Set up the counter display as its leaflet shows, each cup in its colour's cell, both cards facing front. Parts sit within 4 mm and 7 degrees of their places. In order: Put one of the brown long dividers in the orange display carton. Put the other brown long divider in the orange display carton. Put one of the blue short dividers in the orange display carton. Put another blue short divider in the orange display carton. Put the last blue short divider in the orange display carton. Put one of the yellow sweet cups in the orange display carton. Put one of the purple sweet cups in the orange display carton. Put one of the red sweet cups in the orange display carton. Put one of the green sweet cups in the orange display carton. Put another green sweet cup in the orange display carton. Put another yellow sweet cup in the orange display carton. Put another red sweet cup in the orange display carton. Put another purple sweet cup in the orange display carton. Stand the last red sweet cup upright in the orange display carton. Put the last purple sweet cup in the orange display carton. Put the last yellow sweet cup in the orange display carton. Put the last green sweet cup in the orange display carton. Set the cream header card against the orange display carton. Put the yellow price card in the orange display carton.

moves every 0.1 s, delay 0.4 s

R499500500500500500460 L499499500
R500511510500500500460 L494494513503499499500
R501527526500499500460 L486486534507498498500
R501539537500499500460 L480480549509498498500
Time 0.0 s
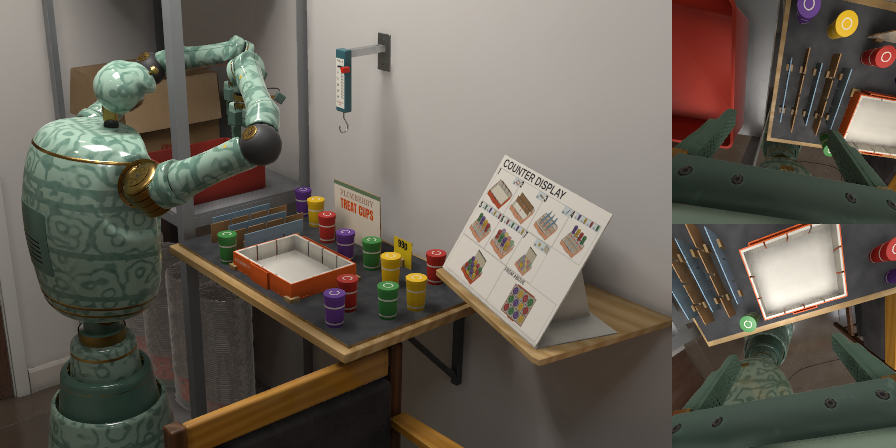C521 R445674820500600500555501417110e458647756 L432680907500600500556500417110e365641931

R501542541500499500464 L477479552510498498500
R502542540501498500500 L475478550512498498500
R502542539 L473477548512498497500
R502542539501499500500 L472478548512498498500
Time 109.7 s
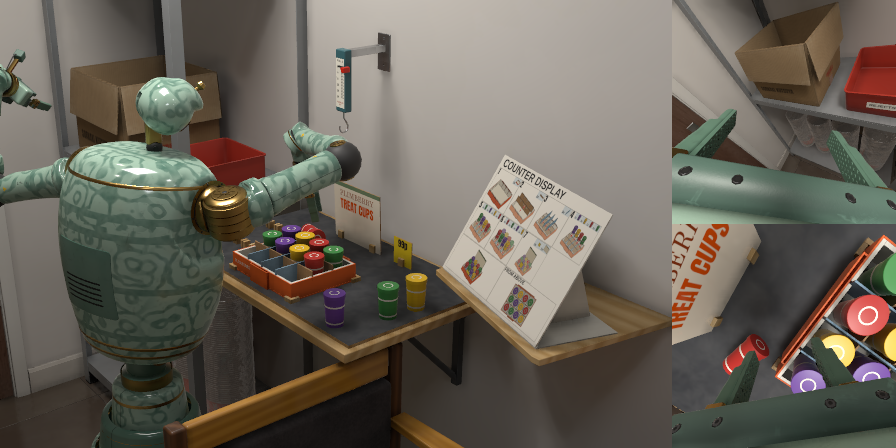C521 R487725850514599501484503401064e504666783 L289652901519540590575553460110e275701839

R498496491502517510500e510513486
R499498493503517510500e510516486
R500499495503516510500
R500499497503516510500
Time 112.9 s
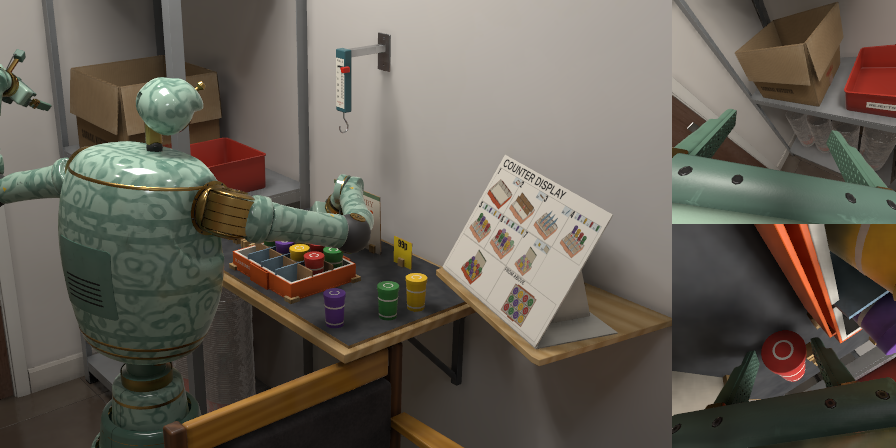C521 R486748868460580545409471470064e508706772 L289652901519540590575553460110e275701839

R500499500
hold
R500497500
R500488500500500500495
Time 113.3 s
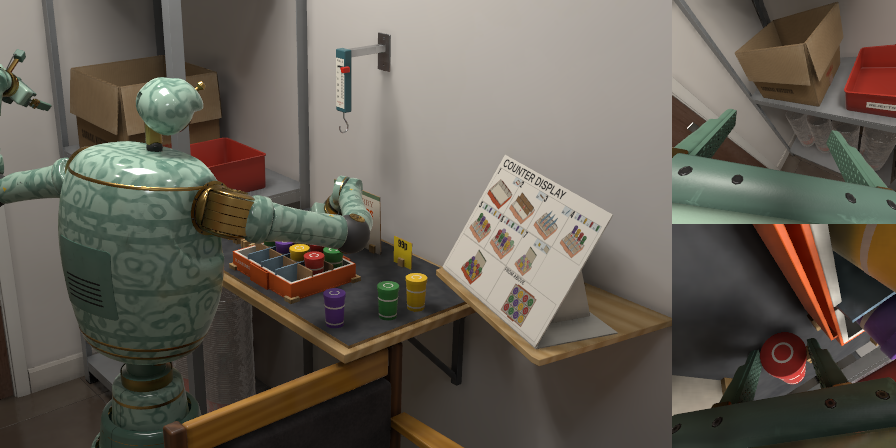C521 R486749868460580545409471470051e508707772 L289652901519540590575553460110e275701839

R498477500500500499500
R491469500501500495500
R483467499501500490500
R475468495498498488500
R471471492495495488500
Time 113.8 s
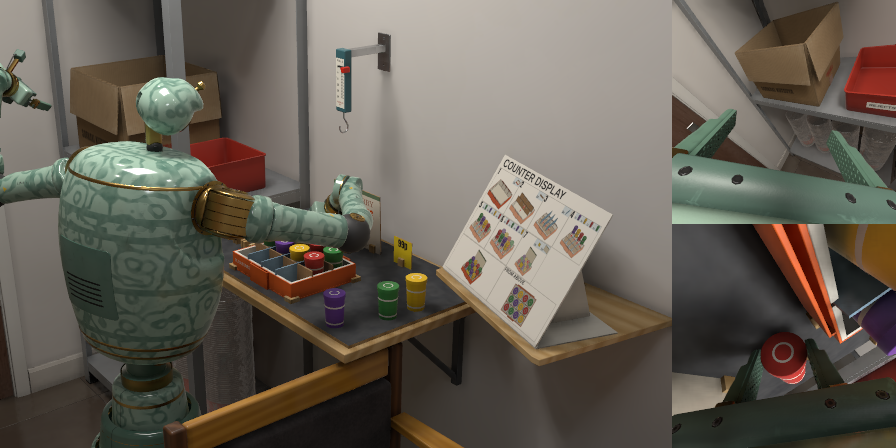C521 R486745868460580544409471470051e508704772 L289652901519540590575553460110e275701839

R470474489492492490500
R471478487489489491500
R473482485487488492500
R475485484486488493500
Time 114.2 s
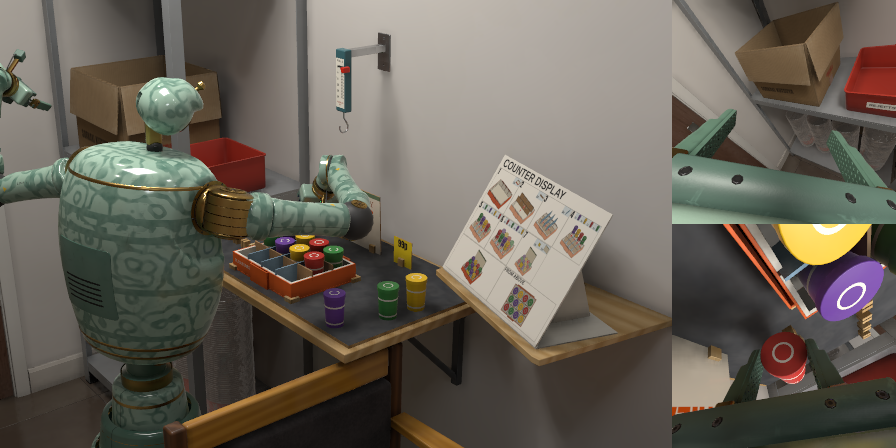C521 R478732867471586543406484468051e509694775 L289652901519540590575553461110e275701839

R478487484486487493500
R480489483486487493500
R481491483486487492500
R483492484486488492500
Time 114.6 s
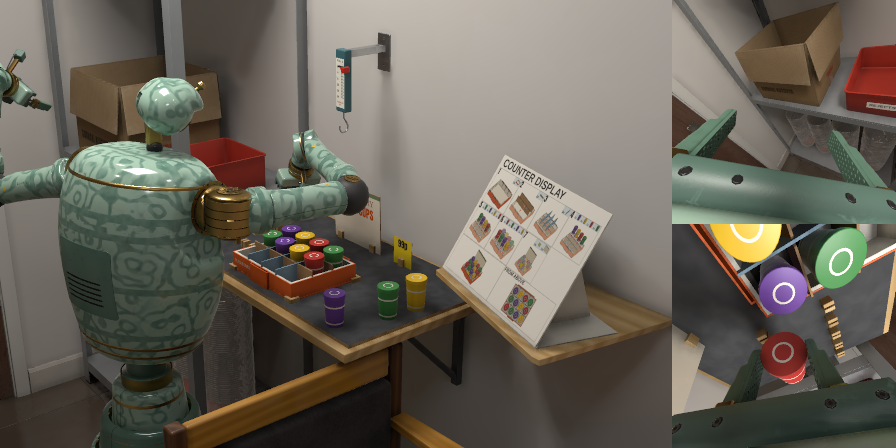C521 R466724862478594524411490456051e505681784 L289652901519540590575553461110e275701839

R484492484486488491500
R486493484487488491500
R487494484487488490500
R488495484488489490500
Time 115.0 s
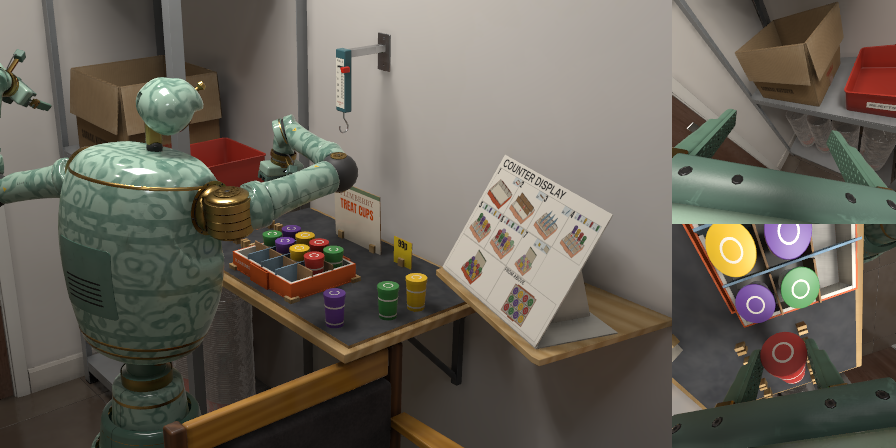C521 R457719855486599501419489442051e497670792 L289652901519540590575553461110e275701839

R490495484489488489500
R491496485489488488500
R492496485489488488500
R493497486490488487500
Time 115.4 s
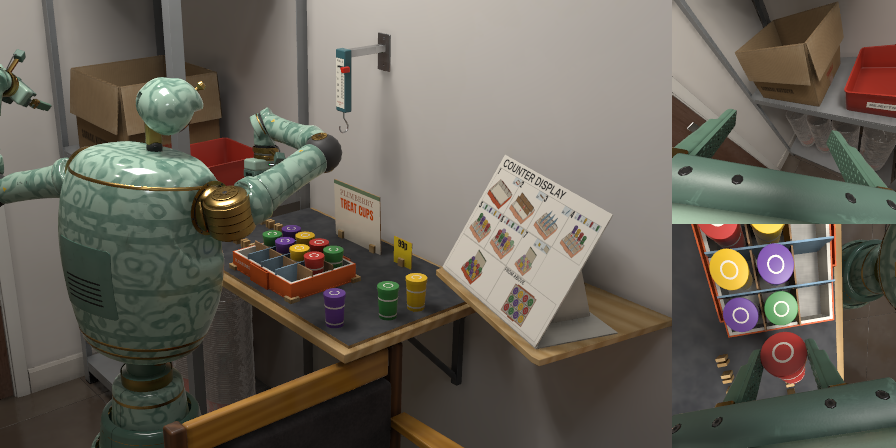C521 R451717848501598480429487431051e487661799 L289652901519540590575553461110e275701839

R494498486492488487500
R495498486493488486500
R496498487494487486500
R497499488495486485500e476491505
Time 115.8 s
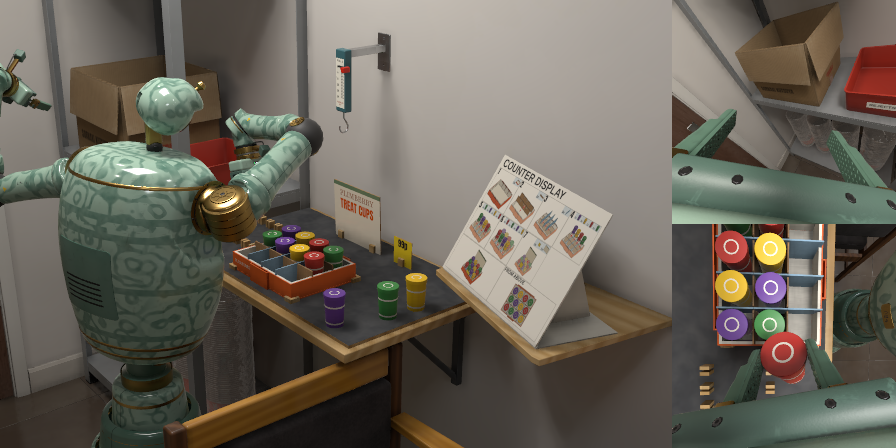C521 R447715842522592467439486422051e476653804 L289652901519540590575553461110e275701839

R498501488497485485500e478491503
R500502489498485485500e479491502
R502502490500484486500
R502503492501483487500
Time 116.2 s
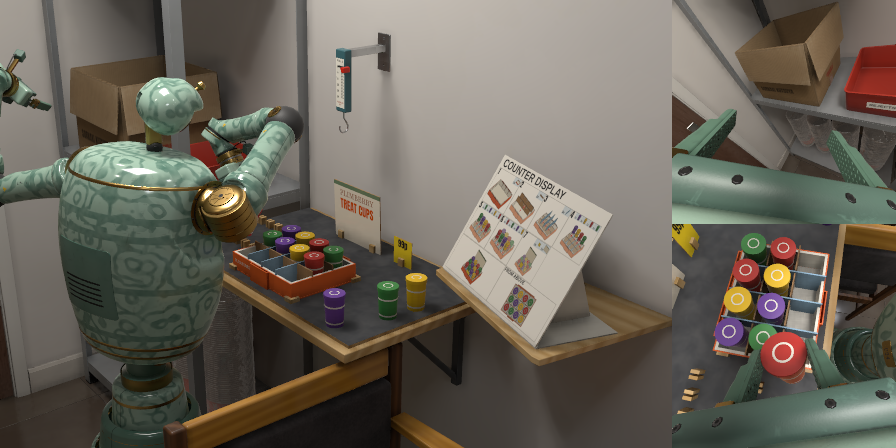C521 R445715836547581465453489413051e465648806 L289652901519540590575553461110e275701839

R502504494502485489500
R502503496502489492500
R502501497501494496500
hold
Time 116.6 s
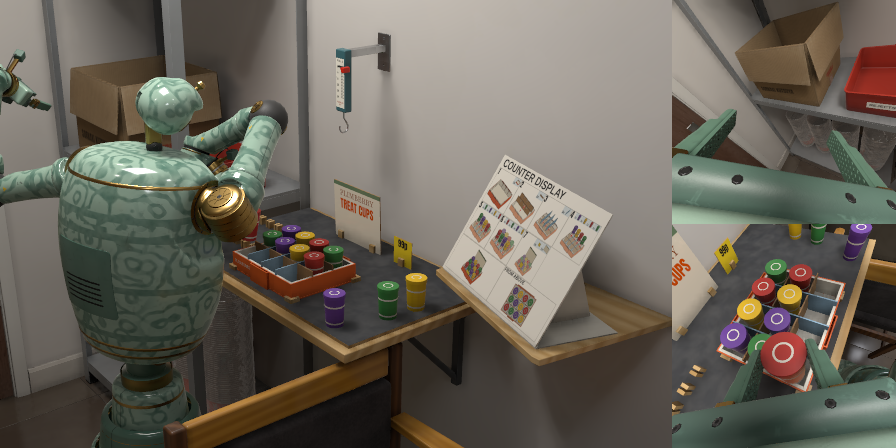C521 R445716832570568477473496404051e457645807 L289652901519540590575553460110e275701839

hold
hold
R498517499
R497534498
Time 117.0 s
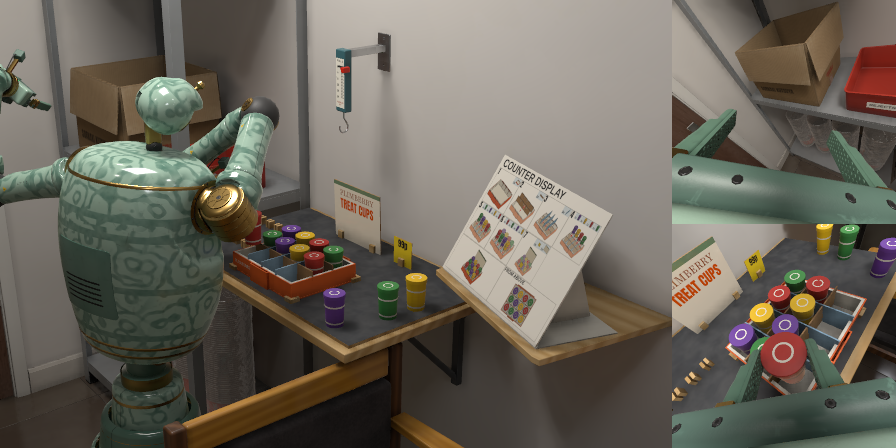C521 R446717830579560489486500401051e454644807 L289652901519540590575553460110e275701839

R498540499
R499535500
R499523499
R499511499
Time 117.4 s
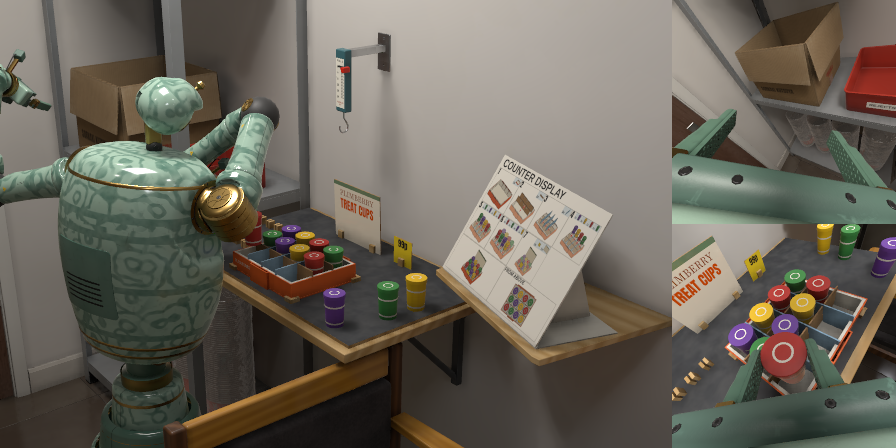C521 R446722830579560488486500401051e453649810 L289652900519540590575553460110e275701839

hold
R500500500500500500511
hold
R501497499
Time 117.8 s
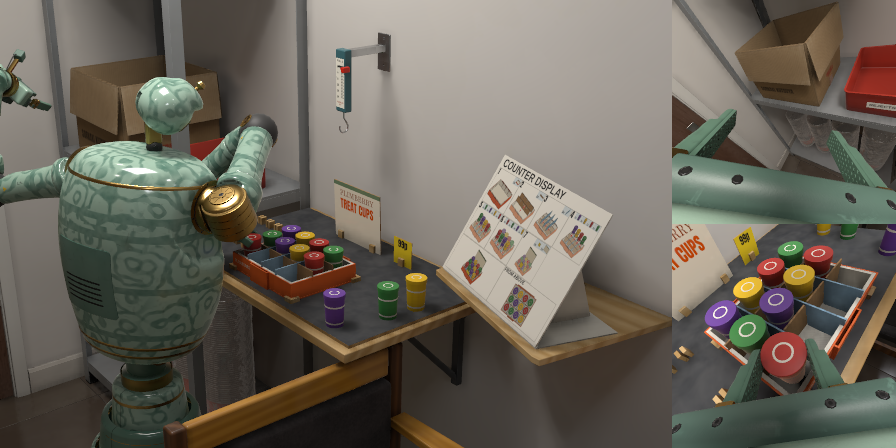C521 R445735830579560488486500401051e452657813 L289652901519540590575553460110e275701839

R501484499e507489495
R503470497500500502500
R514470488501500507500
R527479478502500512511
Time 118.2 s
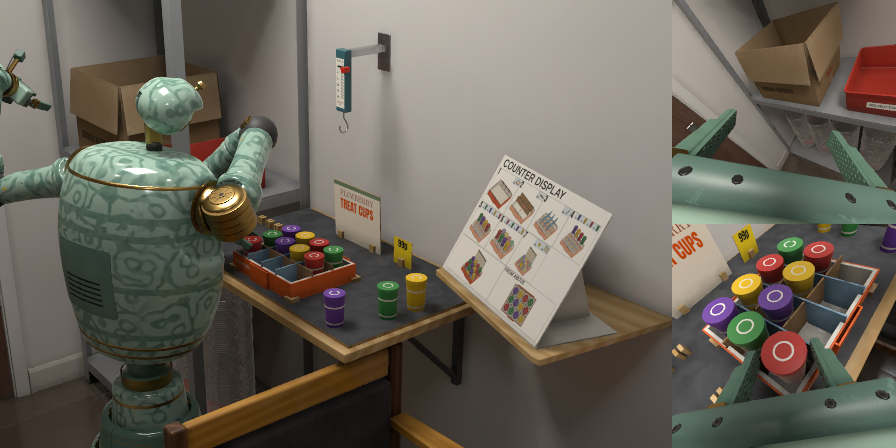C521 R445735830579560488486500401062e452657813 L289652901519540590575553460110e275701839

R537492471502500516500
R541501467502501519500e578502457
R541504465502501520500e579508445
R540504464502501520500e572512434
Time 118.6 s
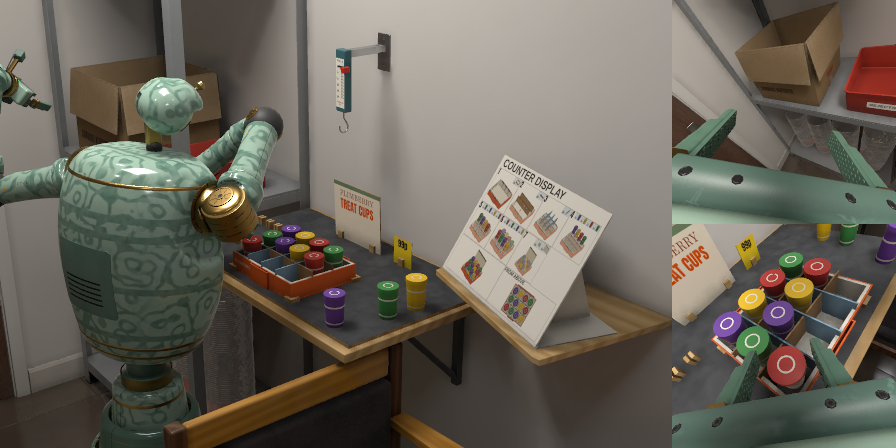C521 R449725827574566490486500401062e466648806 L288652901519540590575553460110e275701839

R538504462502500519500e562513424
R535504460502500519500e551516415
R532503458502501519500e540522407
R529502456502501520500
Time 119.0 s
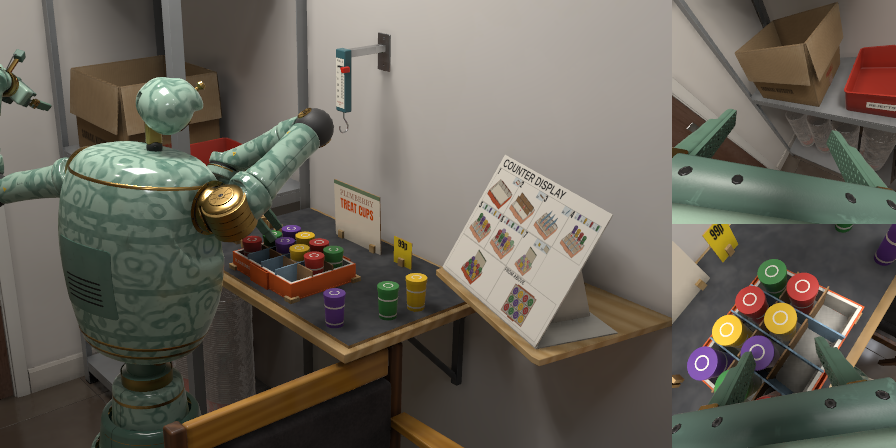C521 R466725813553584493486501401073e498650783 L289652901519540590575553460110e275701839

R526502454502501519500
R523502452502501519500
R520501449501501519500
R518501448501500519500
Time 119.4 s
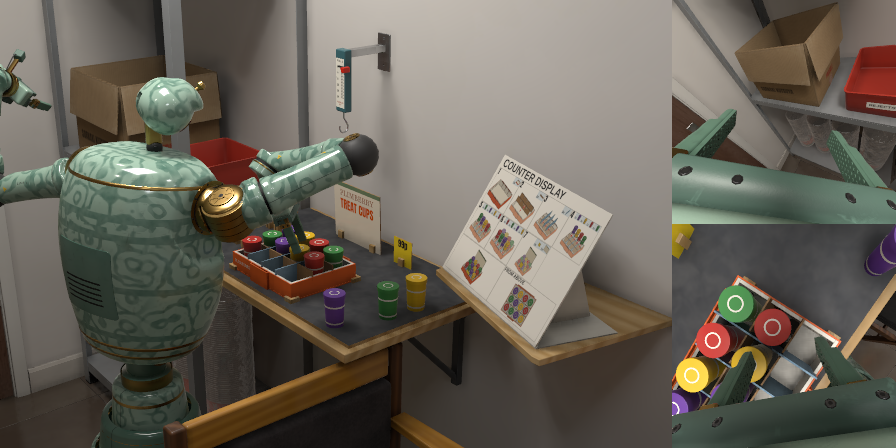C521 R480726796527596497486500401073e516659743 L289652901519540590575553460110e275701839

R516501447502500519500
R515501447502500519500
R513500450501500518500
R511500457500500516500
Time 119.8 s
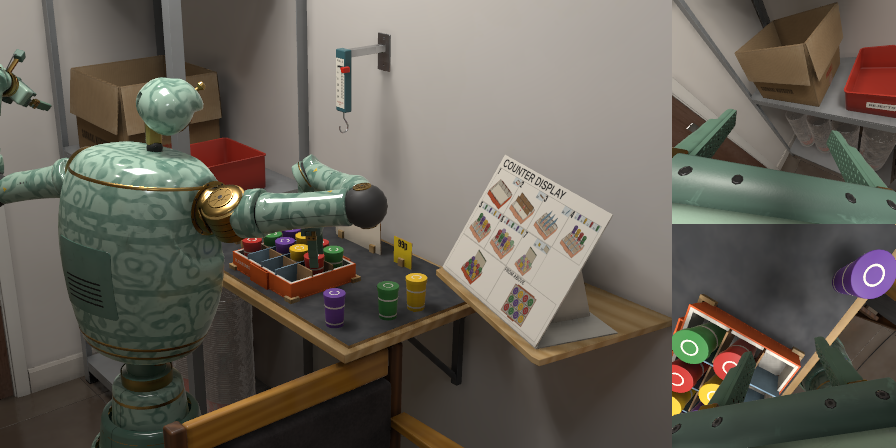C521 R489727775498600501486500401073e510676702 L289652901519540590575553460110e275701839

R507500474499501509500
R504500490
hold
R501499500499500500500
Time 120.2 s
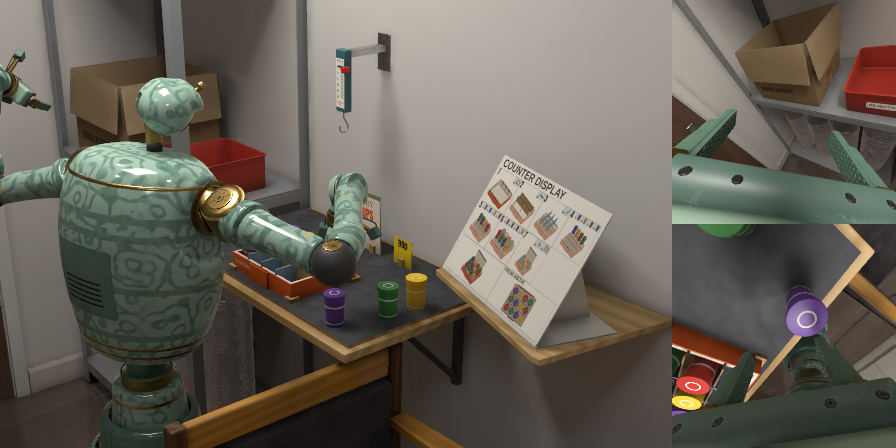C521 R495728754471596506486502401073e493691682 L289652900519540590575553460110e275701839

hold
R500502500
R501513500
R502524500
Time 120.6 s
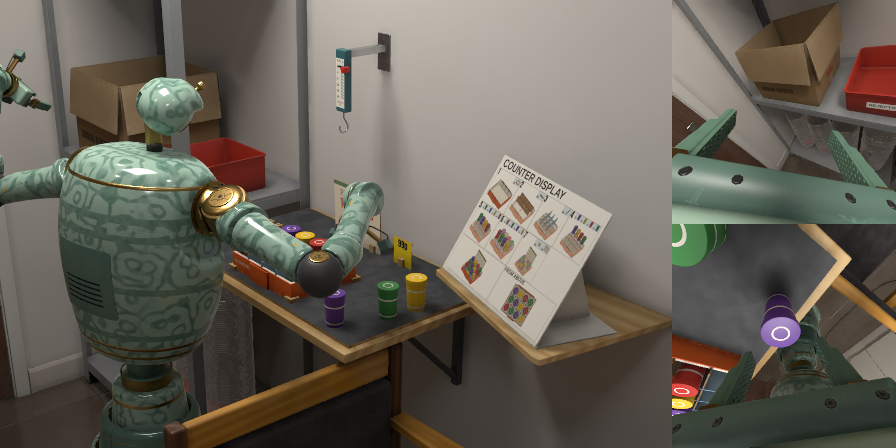C521 R496728749467594505486500401073e492691680 L289652901519540590575553460110e275701839

R501523500e498504500
R500516500e498506500
R500508500
R500503500500500500500
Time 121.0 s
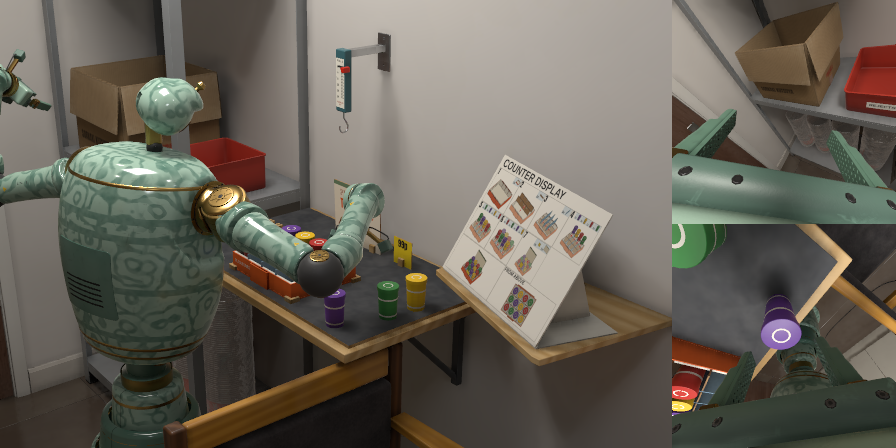C521 R496732749466594505486500401073e491691680 L289652901519540590575553460110e275701839

R500501500
hold
hold
R500499500500500500474
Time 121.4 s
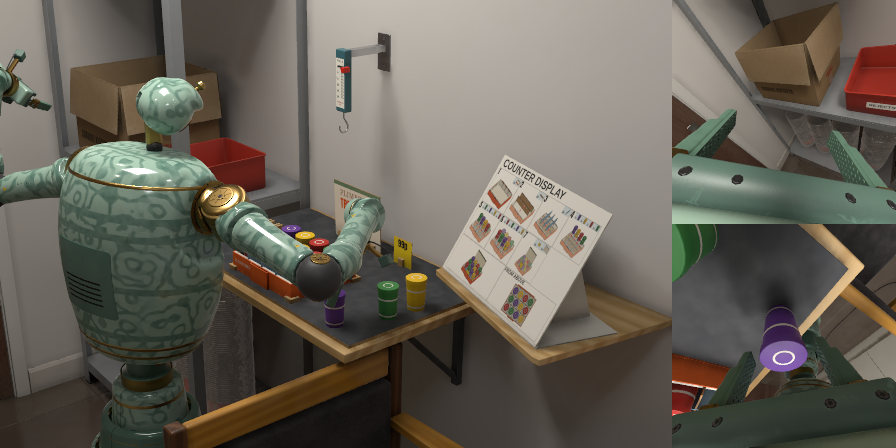C521 R496738750466594505486500401073e491693680 L289652901519540590575553460110e275701839

hold
hold
hold
R500497500
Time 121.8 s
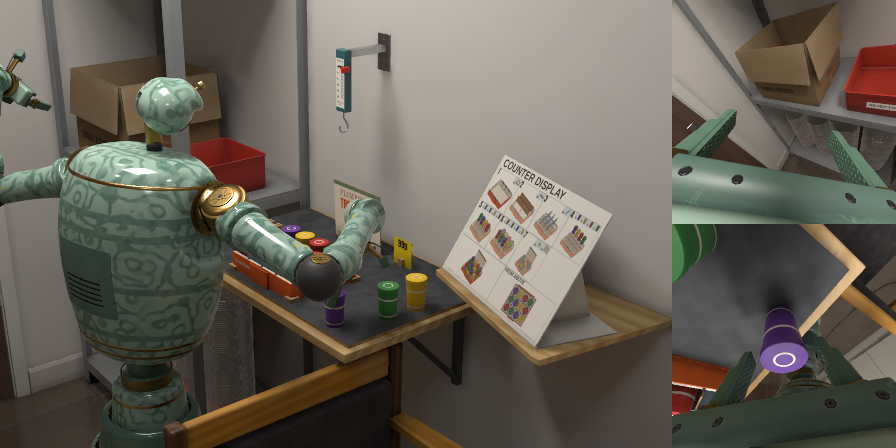C521 R496738750466594505486500401073e491693680 L289652901519540590575553460110e275701839

R498483502500500500495
R495470507
R487469521
R478476536
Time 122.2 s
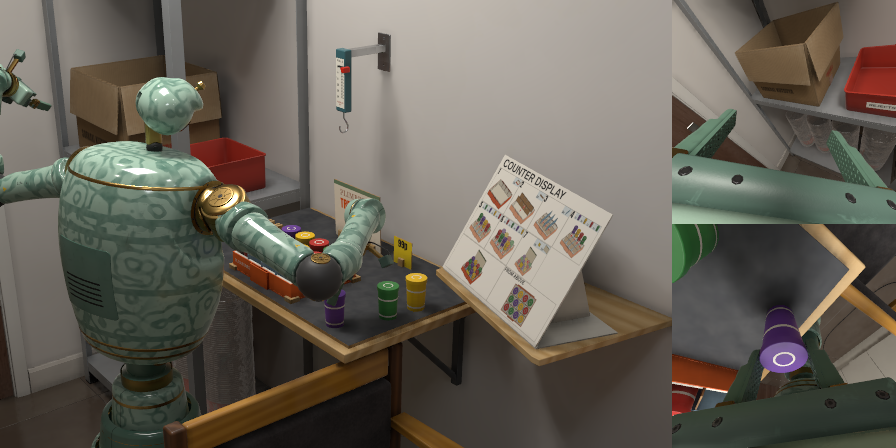C521 R497737750466594505486500401051e491693680 L289652901519540590575553460110e275701839

R473483545
R471488548
R469489549
R469489549e525462551
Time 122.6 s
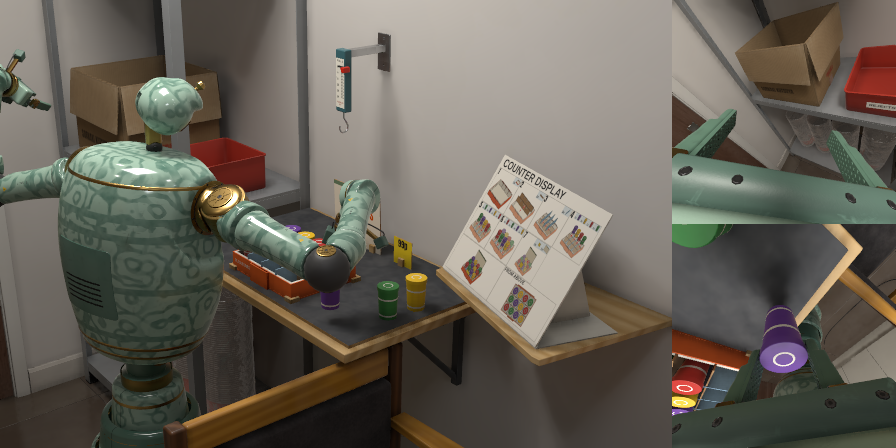C521 R491726758467594504486499401050e498687686 L289652900519540590575553461110e275701839

R469489549e520462555
R469490549e514464558
R469490549
R470491548
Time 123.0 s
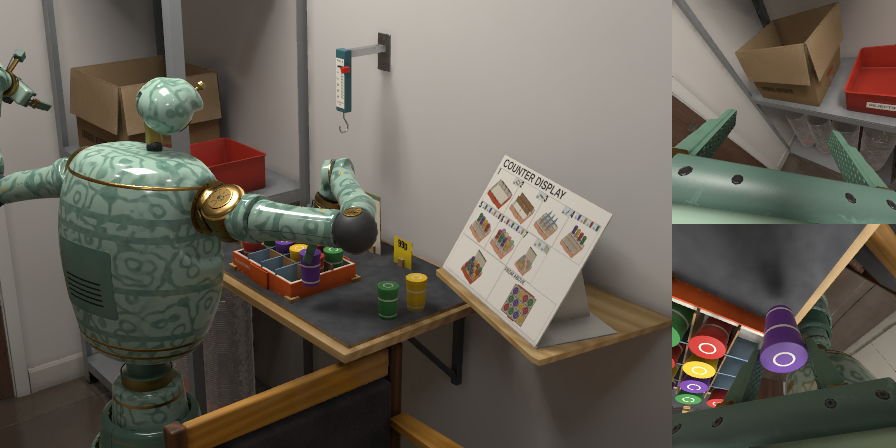C521 R479721779467594503487499401050e512672707 L289652901519540590575553461110e275701839

R476499537502501502500
R485508523
R493507511
hold
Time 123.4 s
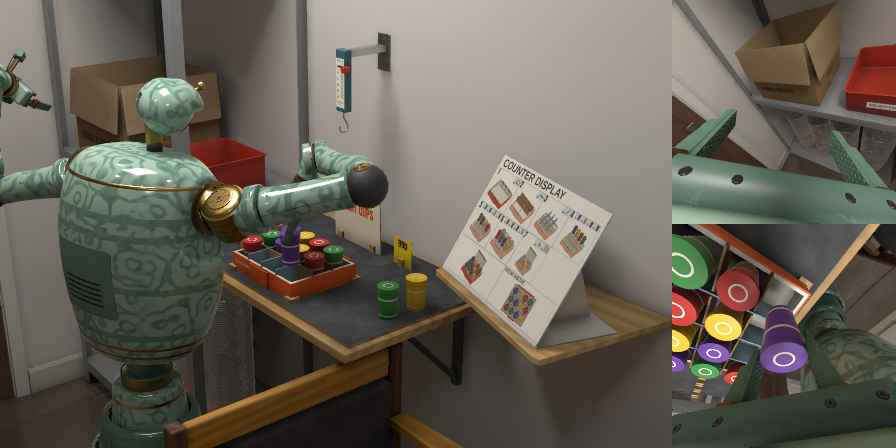C521 R467717799467594503487499401050e516659733 L289652901519540590575553461110e275701839

R500500500500500500500
hold
R500503500
R499517500
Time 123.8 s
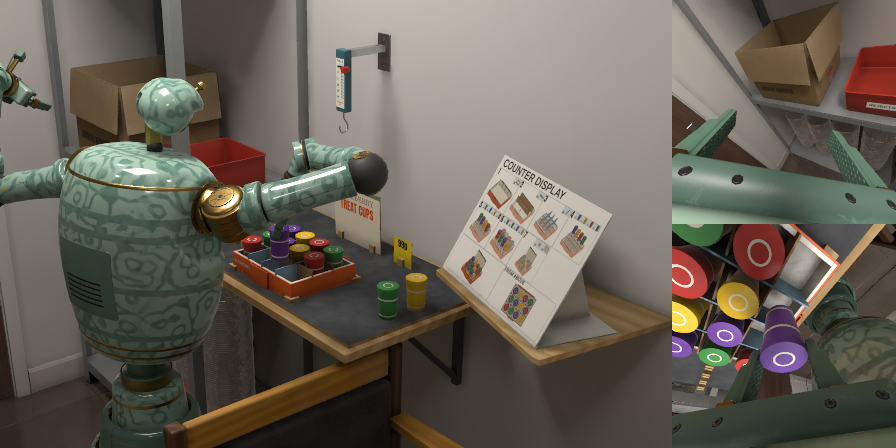C521 R463719806466594505486500401050e516659741 L289652901519540590575553460110e275701839

R499532499e503512506
R499538499e503512507
R500534499e504512506
R500521499
R500510500
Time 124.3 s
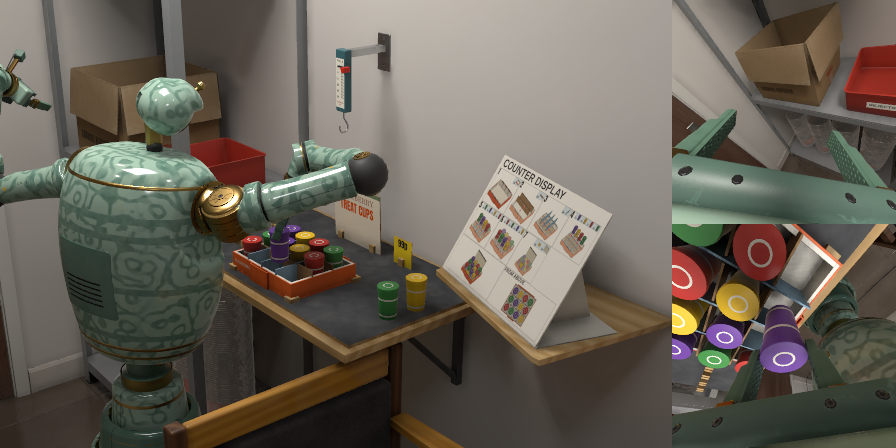C521 R462724806466594504486500401050e517662742 L289652901519540590575553460110e275701839

R500503500
R500500500500500500511
hold
hold
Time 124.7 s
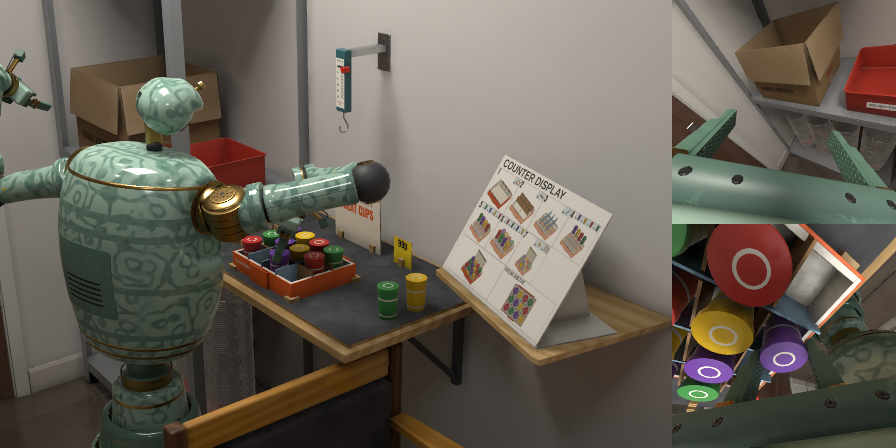C521 R462736805466594505486500401050e518665744 L289652901519540590575553460110e275701839

hold
R500497500
R501483499
R505470498500501499500
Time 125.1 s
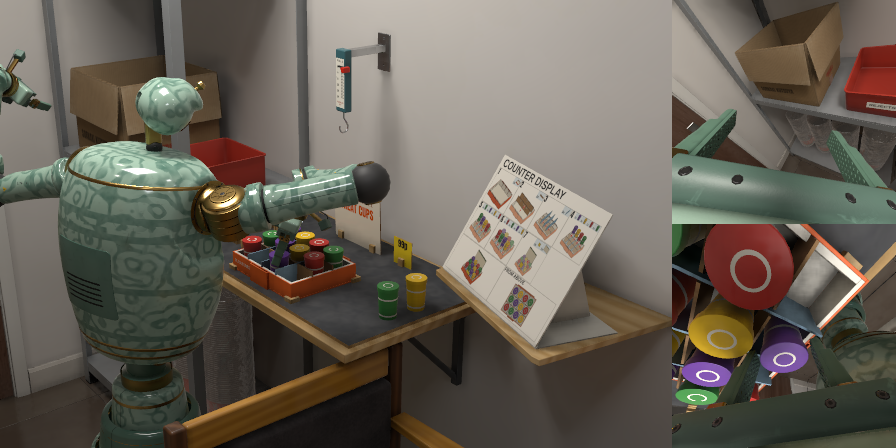C521 R462737806466594505486500401061e518666744 L289652901519540590575553460110e275701839

R519470493499505495500
R534479487498509492511
R547490481497512489500
R555499478496514487500
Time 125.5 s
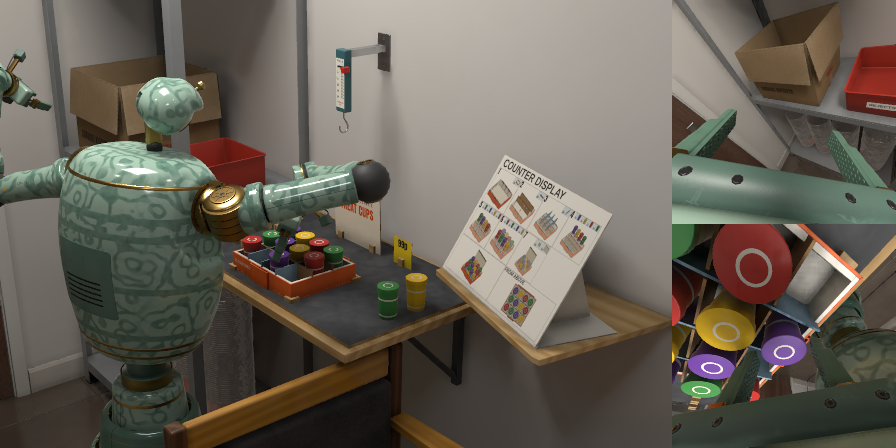C521 R463730805466594505485500401061e517663742 L289652901519540590575553460110e275701839

R557503477496515487500
R557503477495515487500
R557503476493515487500
R557503476493515487500
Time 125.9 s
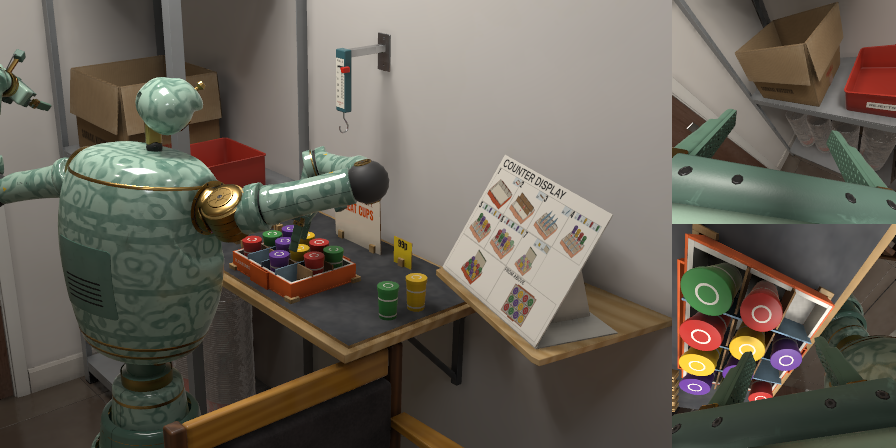C521 R481725798481598506469500405072e516661728 L289652901519540590575553460110e275701839

R557503475492514487500e498510486
R557503475491515487500e499510489
R557503475491515488500e500509494
R557502475491515488500e500505497
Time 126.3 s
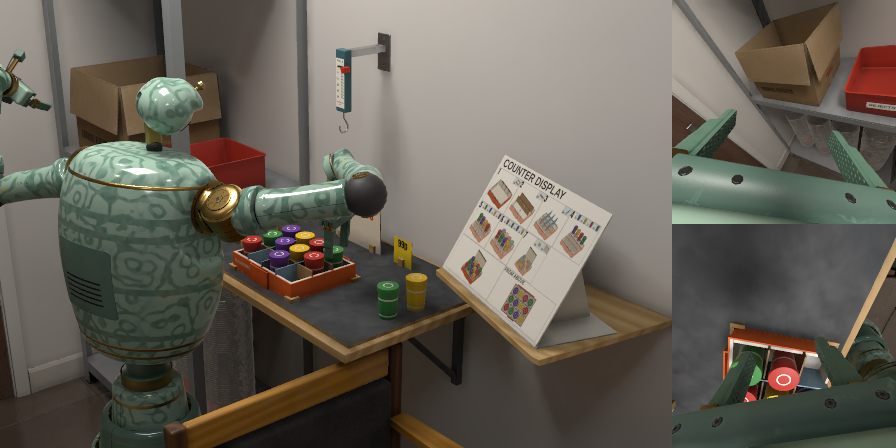C521 R505726788498600501449500414072e514664717 L289652901519540590575553460110e275701839

R556502474490515488500e501500503
R553502475489514489500
R541501481491510492500
R526500488495506495500
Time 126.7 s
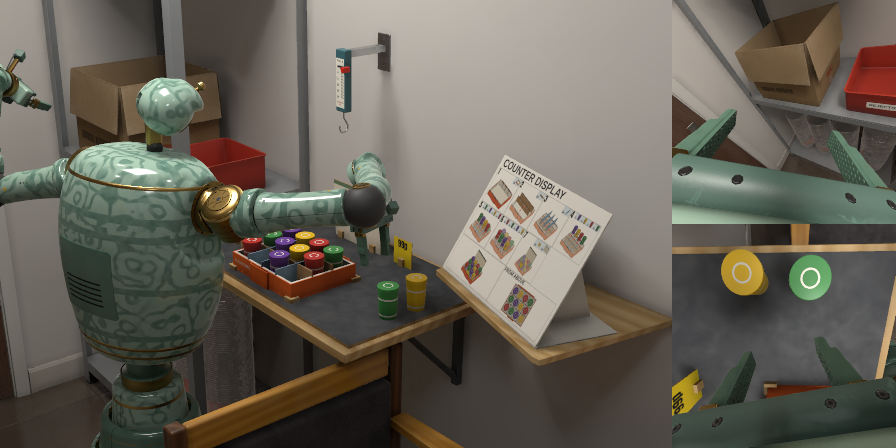C521 R529727778513598487431500427072e514668713 L289652901519540590575553460110e275701839

R512500493497503497500
R504500497
hold
hold
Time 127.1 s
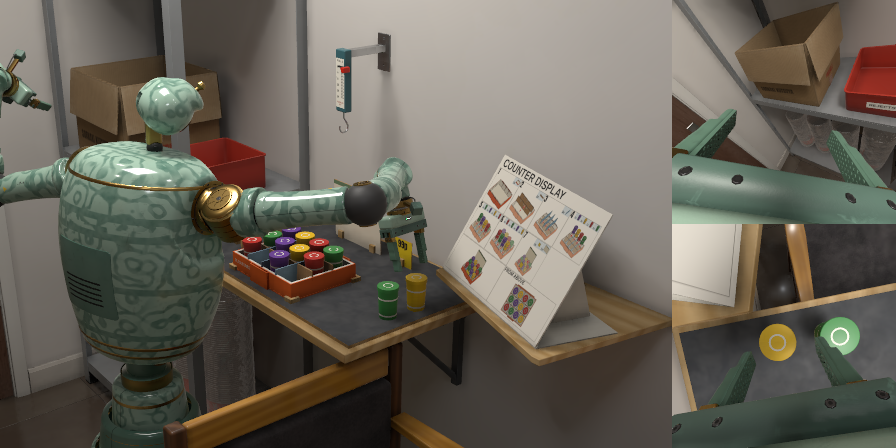C521 R546728770520595474421500439072e514667716 L289652901519540590575553460110e275701839

R501513501
R502526502
R501526502
R500517501501500500500
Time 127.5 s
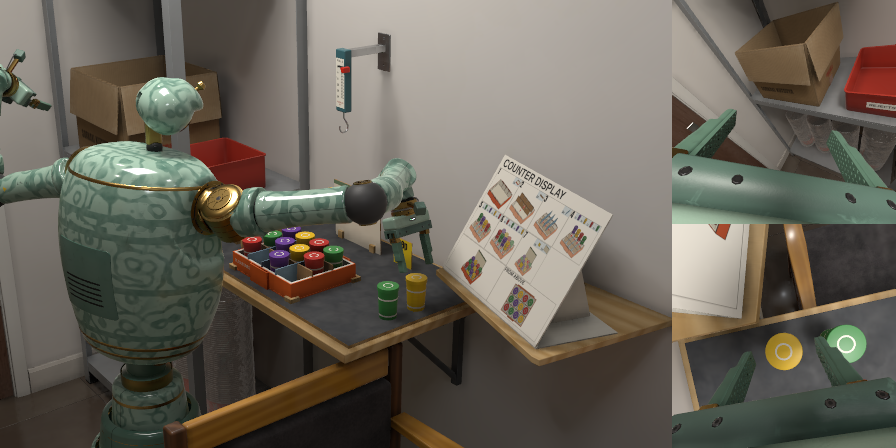C521 R547728769521594472420500440072e514667716 L289652901519540590575553460110e275701839

R500508500
R500503499
R500501500
hold
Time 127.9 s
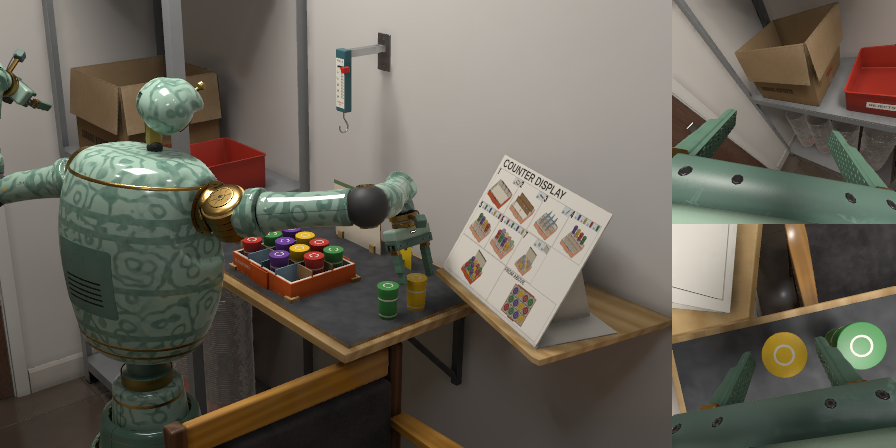C521 R547737770520594472420499440072e516670718 L289652901519540590575553460110e275701839

hold
R500500499500500500474
hold
hold
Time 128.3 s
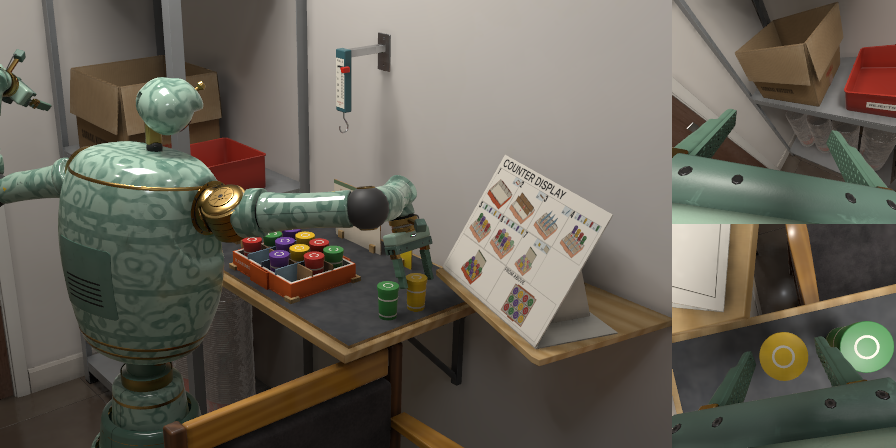C521 R547738770521594473420500440072e516670718 L289652901519540590575553460110e275701839

hold
R500497500
R500483500500500500495
R499468501500501500500
R492461505500503500500
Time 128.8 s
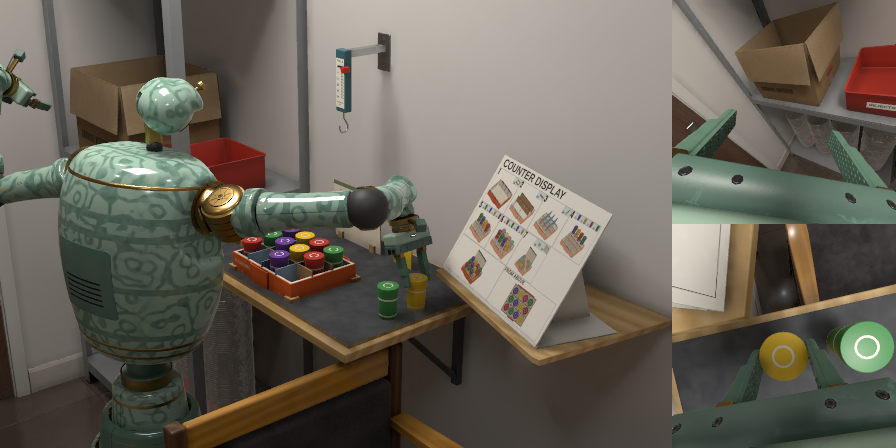C521 R547738770521594473420500440051e515671718 L289652901519540590575553460110e275701839

R484464511499505500500
R472474522499510500500
R460483531500514500500
R454488534500516500500
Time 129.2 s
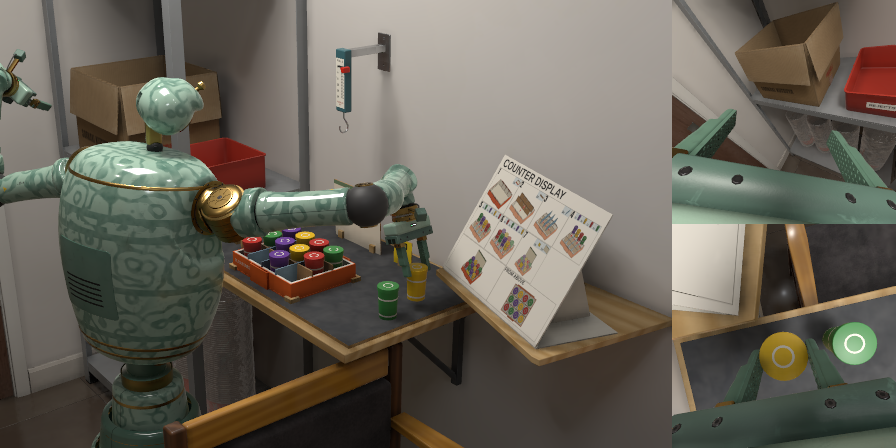C521 R546727770520594473419500441051e515667717 L289652900519540590575553461110e275701839

R451489532500516500500
R449489528501516500500
R447488524501517501500
R444488517500517501500
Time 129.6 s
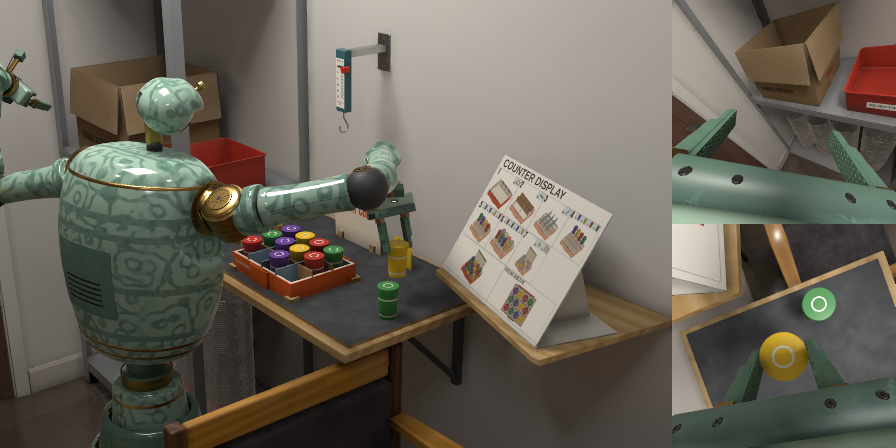C521 R531719782515594469410500457051e516661728 L289652901519540590575553461110e275701839

R442489511500517501500
R441489504501517501500
R441489498501517501500
R441490496500516501500
